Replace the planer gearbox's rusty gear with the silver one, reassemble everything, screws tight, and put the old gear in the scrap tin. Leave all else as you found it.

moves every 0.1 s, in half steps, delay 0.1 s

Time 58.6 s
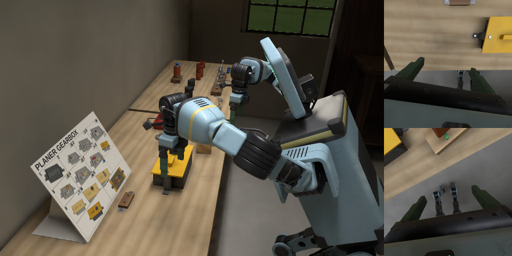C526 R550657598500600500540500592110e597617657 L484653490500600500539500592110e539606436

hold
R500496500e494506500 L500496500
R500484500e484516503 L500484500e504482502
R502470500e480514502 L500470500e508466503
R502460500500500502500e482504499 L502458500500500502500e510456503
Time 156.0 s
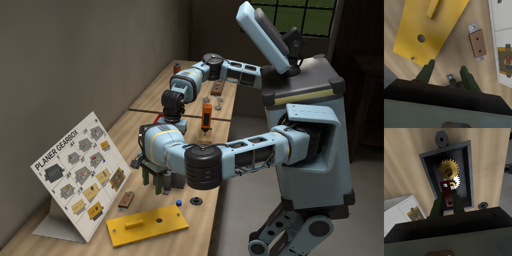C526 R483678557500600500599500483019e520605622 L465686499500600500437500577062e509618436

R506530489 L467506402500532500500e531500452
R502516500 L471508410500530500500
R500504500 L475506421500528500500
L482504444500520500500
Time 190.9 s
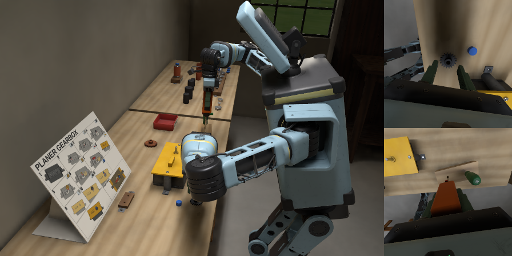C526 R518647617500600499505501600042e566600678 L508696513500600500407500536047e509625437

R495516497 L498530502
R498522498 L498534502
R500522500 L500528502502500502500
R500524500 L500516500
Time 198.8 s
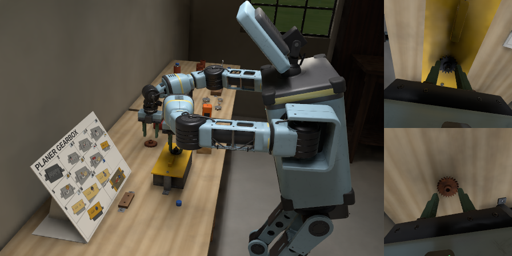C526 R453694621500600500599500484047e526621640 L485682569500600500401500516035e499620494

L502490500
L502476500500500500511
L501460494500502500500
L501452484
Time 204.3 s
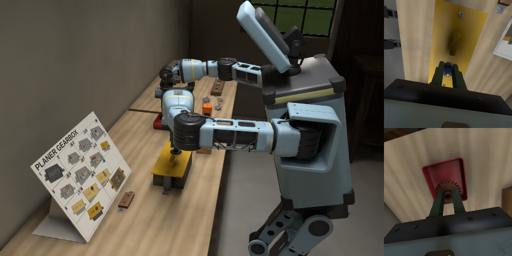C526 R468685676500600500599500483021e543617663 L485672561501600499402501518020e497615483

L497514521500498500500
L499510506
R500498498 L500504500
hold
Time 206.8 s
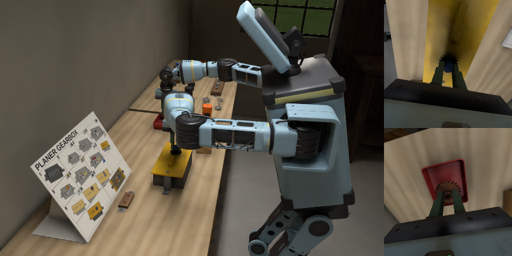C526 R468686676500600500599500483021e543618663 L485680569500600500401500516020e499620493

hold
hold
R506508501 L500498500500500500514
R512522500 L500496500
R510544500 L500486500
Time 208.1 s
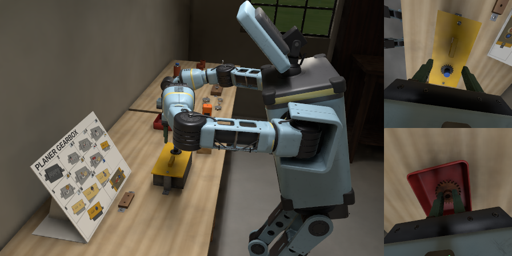C526 R469700676500600500599500483021e543625662 L485666552500600501401499516070e497612476

L500486403
L501486407
L500488413
L499490435
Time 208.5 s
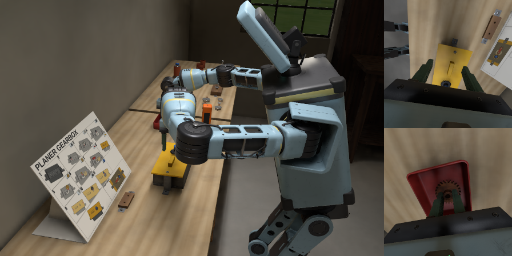C526 R469700676500600500599500483021e543625662 L485662529500600501401500516070e502610451

L499494460
L501496482
hold
L500500500
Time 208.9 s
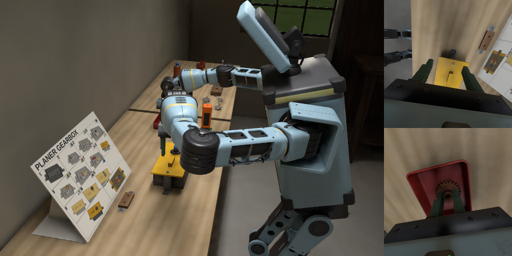C526 R469700676500600500599500483021e543625662 L485661521500600501401500516070e504610446

hold
R500500500500500500515
hold
hold
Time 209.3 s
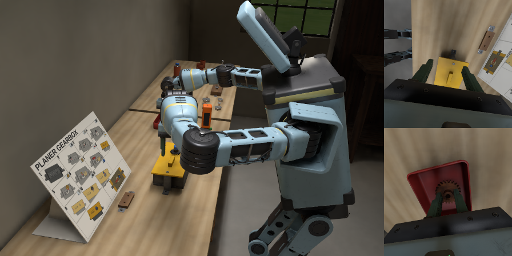C526 R469700676500600500599500483036e542625662 L485661521500600500401500516070e504610446

hold
R500498500
R500488500
R500476500
R500458500
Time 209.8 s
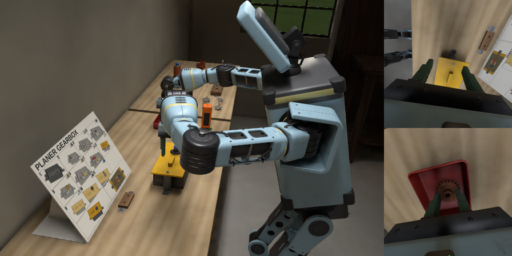C526 R469699676500600500599500483036e543624662 L485661521500600500401500516070e504610446

R502442500
R506432497
R513430494500500500534
R530440483
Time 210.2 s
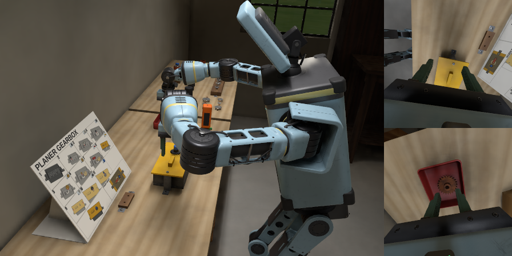C526 R470686676500600500599501483036e545619665 L485661521500600500401500516070e504610446

R545458476e549468538
R543478479
R530492483
R515500491
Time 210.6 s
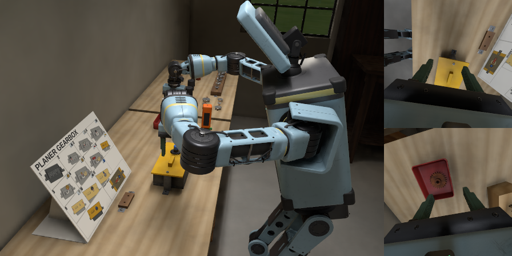C526 R478678672499600501599501483070e554612673 L485661521500600500401500516070e504610446

R504500497
hold
hold
hold
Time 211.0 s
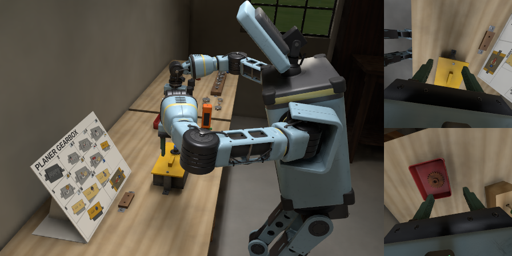C526 R479678671500600500599501483070e556612674 L485661521500600500401500516070e504610446

hold
hold
hold
hold
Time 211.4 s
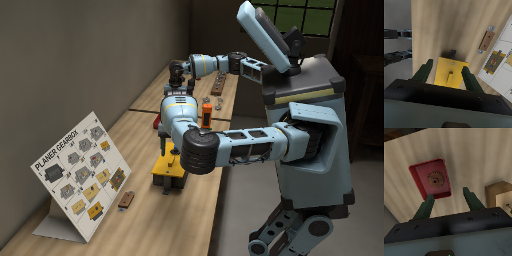C526 R479678671500600500599500483070e556612674 L485661521500600500401500516070e504610446

hold
hold
hold
hold
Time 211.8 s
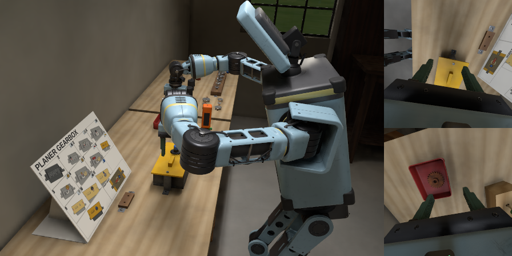C526 R479678671500600500599500483070e556612674 L485661521500600500401500516070e504610446

done
